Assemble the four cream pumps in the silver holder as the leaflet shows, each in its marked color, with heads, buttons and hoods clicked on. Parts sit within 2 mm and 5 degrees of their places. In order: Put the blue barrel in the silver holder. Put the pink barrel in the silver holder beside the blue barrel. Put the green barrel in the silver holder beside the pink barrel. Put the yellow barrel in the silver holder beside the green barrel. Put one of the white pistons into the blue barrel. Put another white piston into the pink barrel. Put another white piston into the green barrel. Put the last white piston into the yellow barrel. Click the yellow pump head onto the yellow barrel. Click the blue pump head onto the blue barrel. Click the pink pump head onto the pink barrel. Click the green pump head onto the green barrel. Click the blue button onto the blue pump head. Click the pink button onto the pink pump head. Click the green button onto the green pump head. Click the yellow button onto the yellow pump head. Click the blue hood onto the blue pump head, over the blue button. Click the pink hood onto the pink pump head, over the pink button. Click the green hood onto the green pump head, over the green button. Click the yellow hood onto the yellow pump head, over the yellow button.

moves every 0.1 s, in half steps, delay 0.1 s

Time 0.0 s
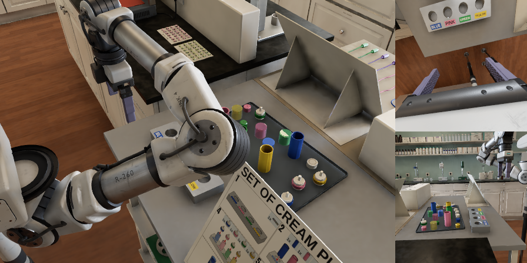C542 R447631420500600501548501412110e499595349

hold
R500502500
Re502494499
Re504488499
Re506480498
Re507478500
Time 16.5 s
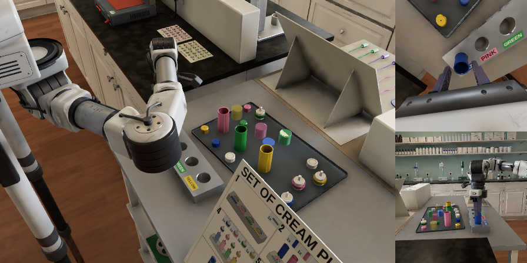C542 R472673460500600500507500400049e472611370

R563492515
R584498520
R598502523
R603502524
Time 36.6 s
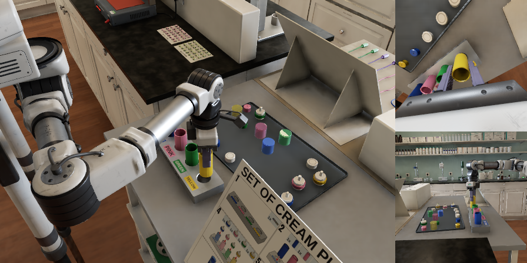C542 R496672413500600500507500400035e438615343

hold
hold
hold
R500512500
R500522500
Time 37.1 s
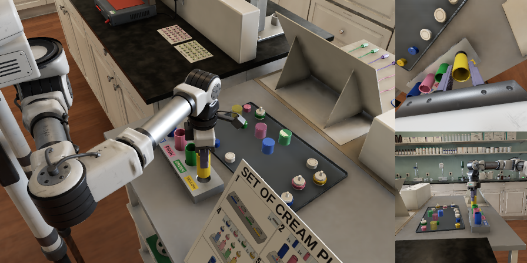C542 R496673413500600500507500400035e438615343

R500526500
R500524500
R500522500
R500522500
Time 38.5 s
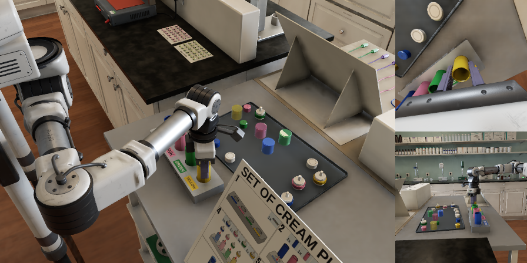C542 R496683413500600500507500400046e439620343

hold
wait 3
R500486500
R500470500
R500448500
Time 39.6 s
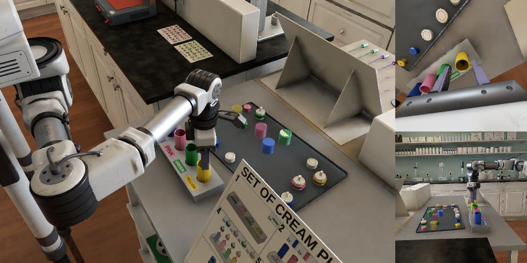C542 R498671416500600500510500401049e442614345

R555502562500480500500
R562518569500476500500
R561534572500476500500
R552550562502480499500
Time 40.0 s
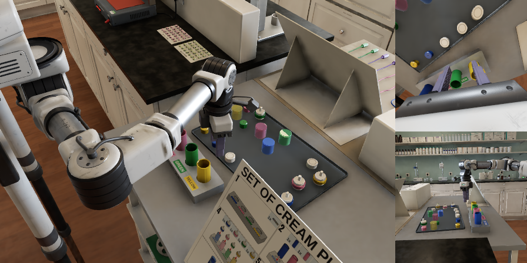C542 R508673427500600500523500403049e458615355

R540558548502486499500
R525548526502492499500
R512532514500496500500
R505514504
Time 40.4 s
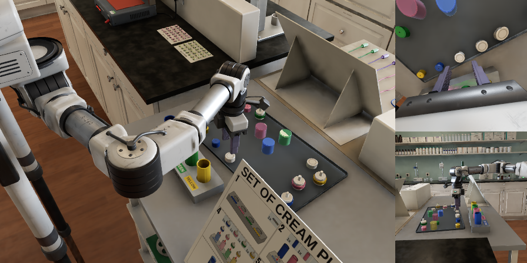C542 R515683436500600500532500405049e465620361

hold
hold
hold
hold
R500524500
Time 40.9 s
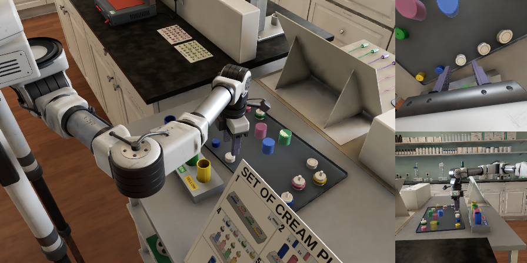C542 R516684436500600500532500405049e466620361

R499546503
R499552503
R500538500500500500470
R500524500
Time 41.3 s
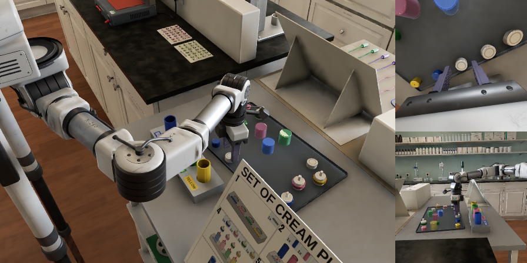C542 R516692436500600500532500405049e466624361

R500516500
R500508500
hold
hold
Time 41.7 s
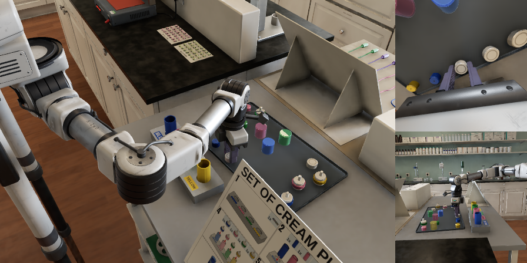C542 R516694436500600500532500405028e466625362

R500500500500500500490
R500500500500500500490
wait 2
R491484504e499498498
R479466512e497488495
R463438520
R450418527
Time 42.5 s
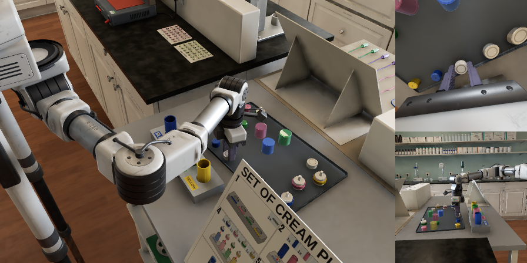C542 R513690438500600500532500405028e466622361

R437414531
R428420537500500500500
R418434544
R412450548
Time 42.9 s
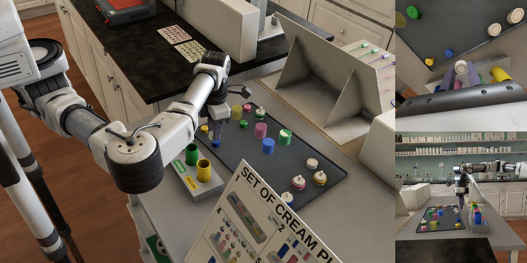C542 R500674445501600500532500405028e465613361

R404472551
R402488552
R411498546
R425502539e525498526
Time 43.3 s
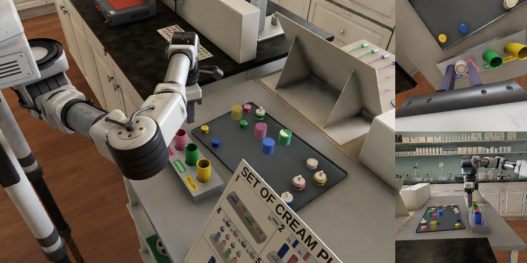C542 R481668455501600500532500405028e469609366

R449506528e521504524
R469508519
R486506507
hold
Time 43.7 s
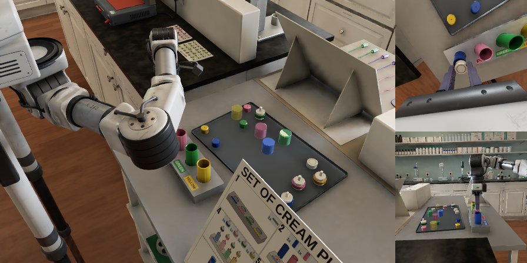C542 R471669460500600500532500405028e472610369

hold
hold
hold
R501510502
R501520502
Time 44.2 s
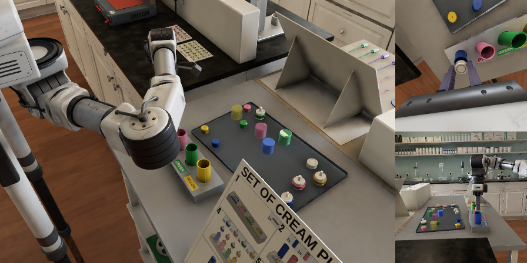C542 R471669460500600500532500405028e472610369

R501524502
R500520500
R500516500
R500512500
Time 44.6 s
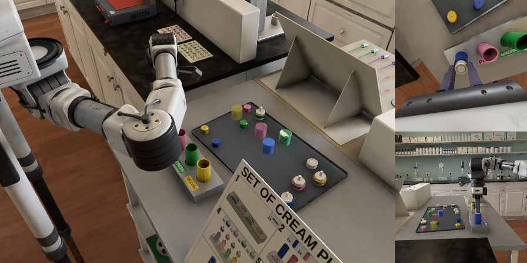C542 R471674460500600500532500405028e472612369

hold
hold
hold
R500500500500500500515
hold
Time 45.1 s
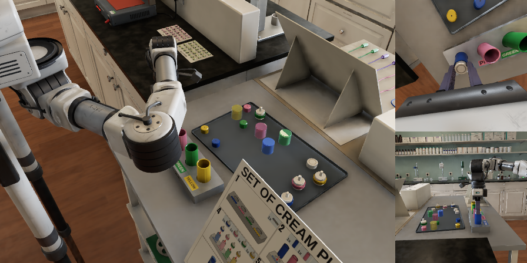C542 R471675460500600500532500405028e472613369

hold
hold
hold
hold
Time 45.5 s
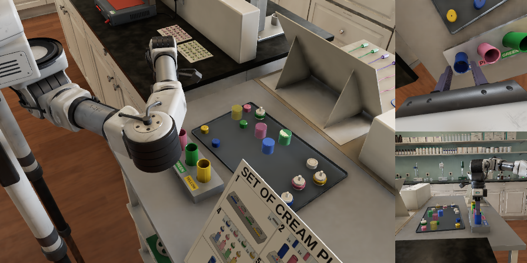C542 R471675460500600500532500405043e473613369

hold
hold
hold
hold
R503486498
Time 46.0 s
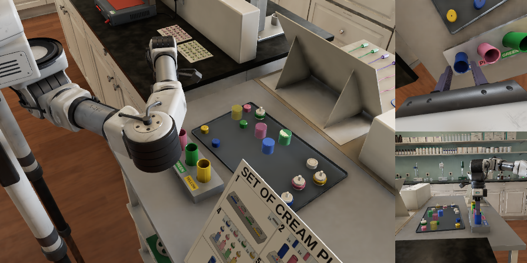C542 R471675460500600500532500405043e473613369

R508476494
R521476485
R536486475
R555494460
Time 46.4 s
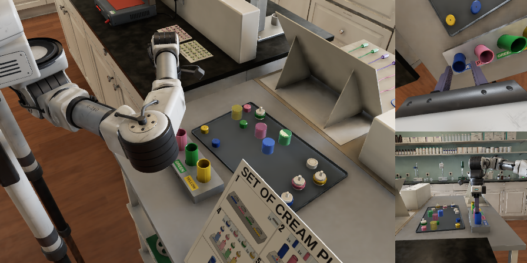C542 R475671457500600500532500405043e470611367

R572498449
R583500441
R588500437
R591502435
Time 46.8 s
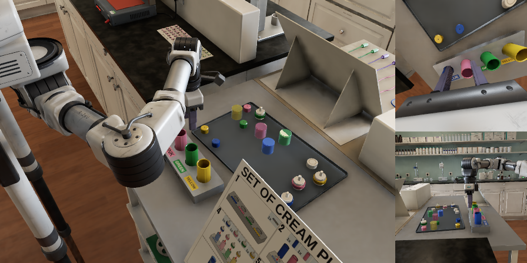C542 R491671446500600501532501405043e463613360

R591502435
R591502435
R591504438
R588518440
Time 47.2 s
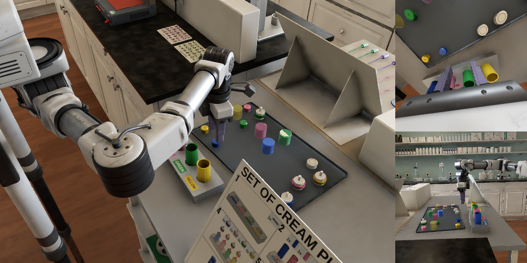C542 R509671433499600500532500405043e460615357

R581532445
R565550453
R550556466
R530548480
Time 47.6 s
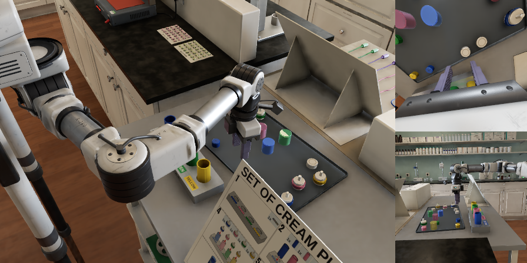C542 R524681423499600500532500405043e461619357

R515530490
R505514497
hold
hold
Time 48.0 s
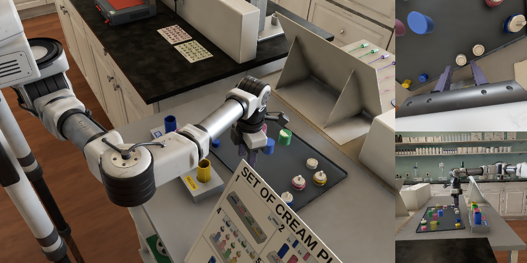C542 R525684422500600500532500405043e462621357

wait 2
R500522500
R500544500
R500550500
R500538500500500500476
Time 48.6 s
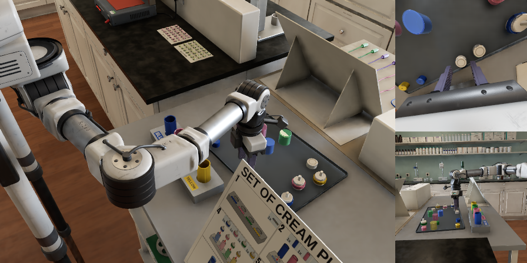C542 R525690422500600500532500405043e462624358

R500524500
R498516501
R500508500
hold
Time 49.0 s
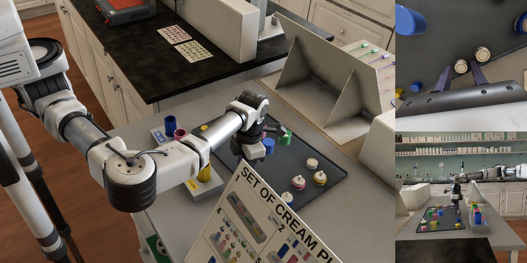C542 R525694422500600500532500405029e462626358

hold
R500500500500500500490
R500500500500500500490
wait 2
R498482501
R495460503
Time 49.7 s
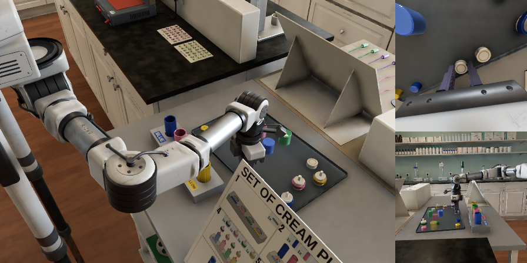C542 R525693422500600500532500405028e462626358

R480428509
R464410518e490464492
R443404527e486460490
R427416535e483460490
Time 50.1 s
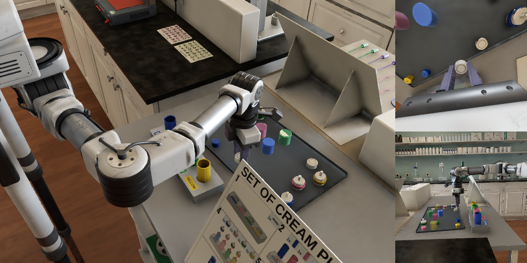C542 R518677425500600500532500405028e460619356

R411440544
R400466549
R392484552
R391496553
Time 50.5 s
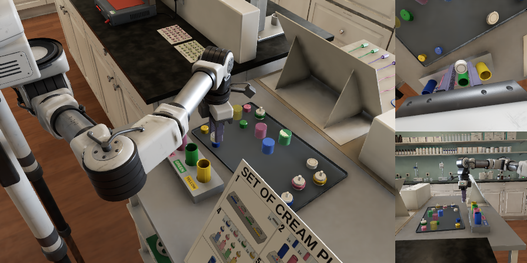C542 R496668436501600500532500405028e457613354

R398500550
R413502543
R438504530
R460506520
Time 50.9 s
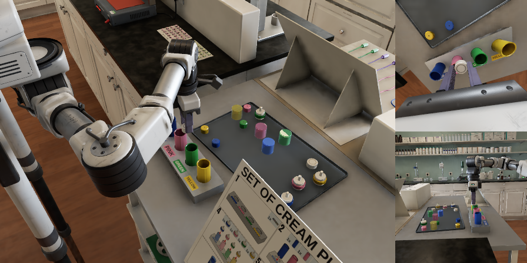C542 R481669443500600500532500405028e458611355

R481504511
hold
hold
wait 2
R500514500
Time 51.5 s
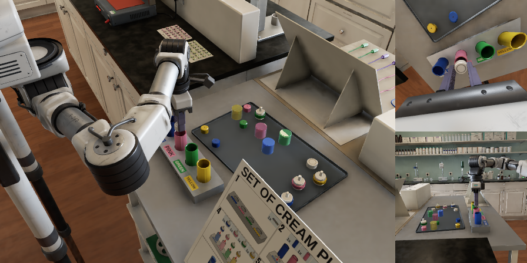C542 R479669444500600500532500405028e459611356

R501526502
R501528502
R501520502
R500514500
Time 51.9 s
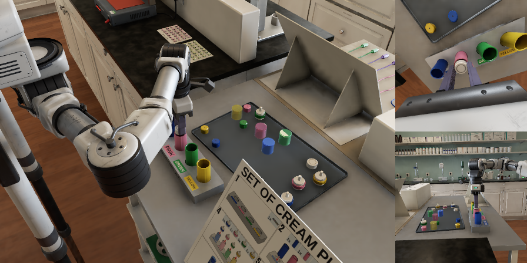C542 R480674444500600500532500405028e459613356

R500510500
R500506500
hold
hold
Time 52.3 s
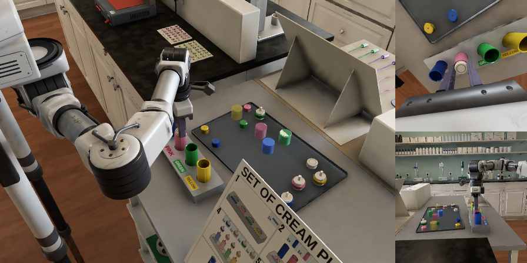C542 R480675444500600500532500405028e459614356

hold
R500500500500500500515
hold
hold
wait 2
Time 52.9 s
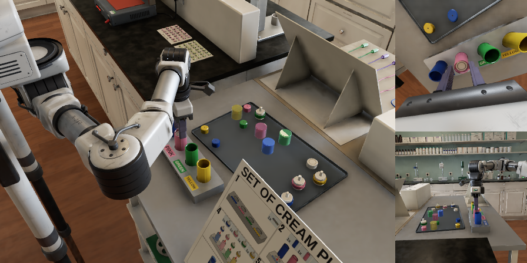C542 R480675444500600500532500405043e459614356

hold
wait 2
R503486498
R510474493
R526476482
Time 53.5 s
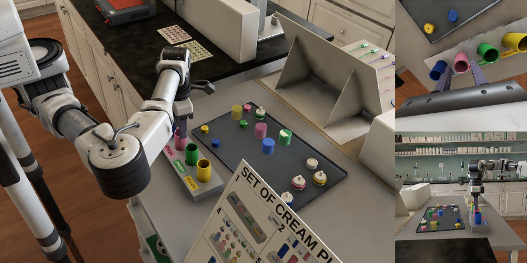C542 R480673444500600500532500405043e459613356

R547488470500500500505
R573496458
R589498446
R599500440
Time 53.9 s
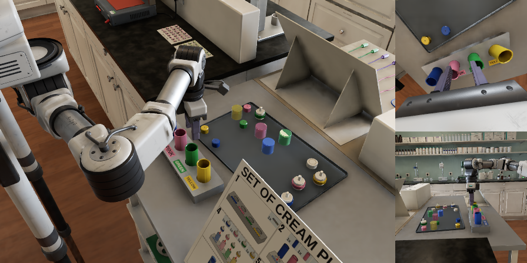C542 R496671434499600500532500405048e456613354

R602500437
R605502438
R605504438
R604512439
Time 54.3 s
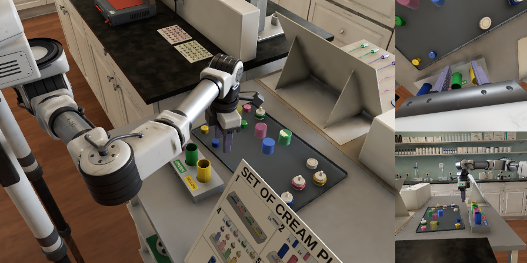C542 R514671423499600500532501405048e456615354

R599526442
R583548451
R564562463
R540554477
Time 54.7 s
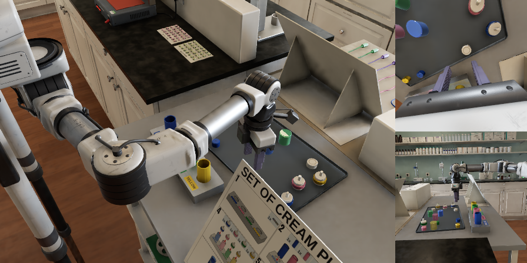C542 R531679413499600500532500405048e461619357

R522536490
R508516497
hold
R500502500
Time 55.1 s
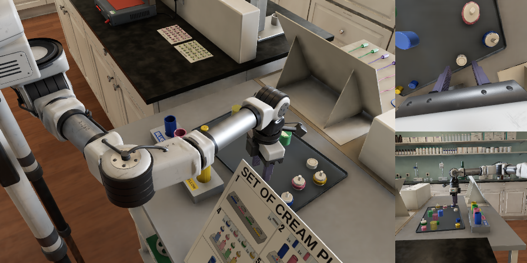C542 R534684412500600500532500405048e462622357

hold
hold
hold
R499522498
R499544498
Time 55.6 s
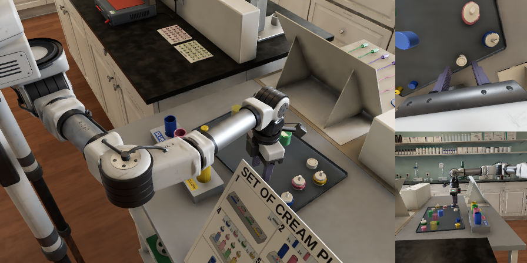C542 R534687411500600500532500405048e462622357

R499552498
R500540500500500500471
R500526500
R500514500
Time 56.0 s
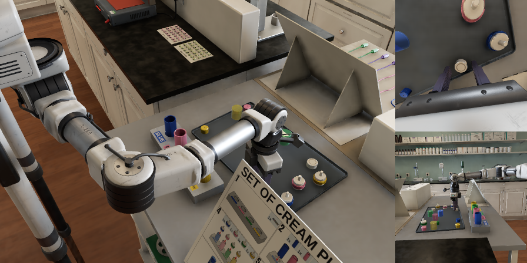C542 R534694411500600500532500405048e462626357

R498508501
hold
R500500500
R500500500500500500490
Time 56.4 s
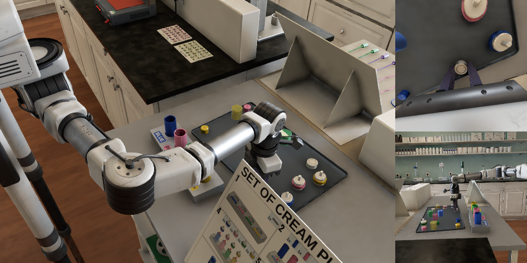C542 R534695411500600500532500405028e462627357

R500500500500500500490
R500500500500500500490
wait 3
R500484500
R500464500
R498434501
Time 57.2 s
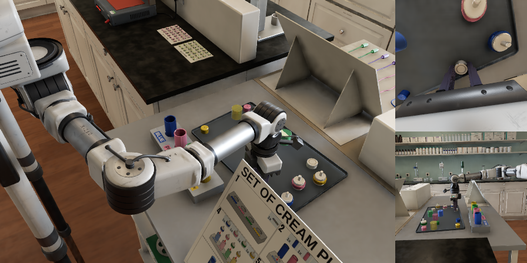C542 R534693411500600500532500405028e461625357

R492410503e495462496
R477400509
R459408514
R434436523
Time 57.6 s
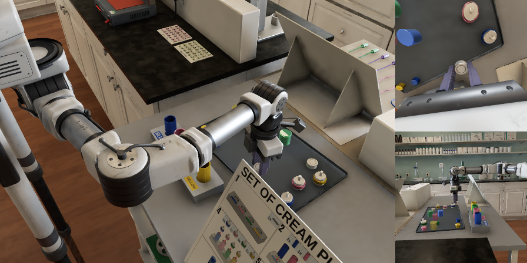C542 R529673413500600500532500405028e459617356

R415464531
R402486538
R396496539
R392500540
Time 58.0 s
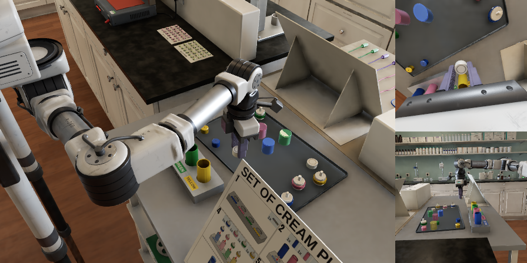C542 R511668420501600500532499405028e452613351

R393502539
R407502534
R424502530
R447502522
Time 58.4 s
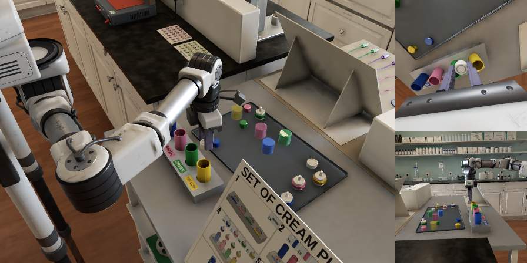C542 R494669426500600500532500405028e447612348

R466504514
R485504506
hold
hold
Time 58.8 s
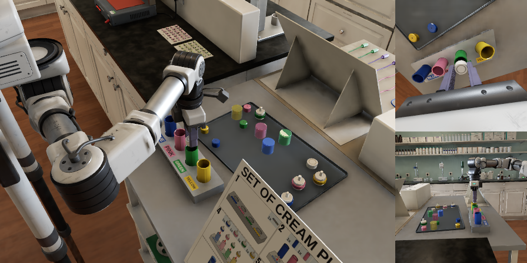C542 R487669429500600500532500405028e447612348

hold
hold
R500512500
R501522502
R501526502
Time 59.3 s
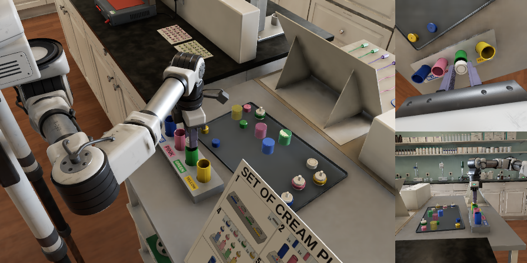C542 R488671429500600500532500405028e447614348

R503520501
R500514500
R500510500
hold
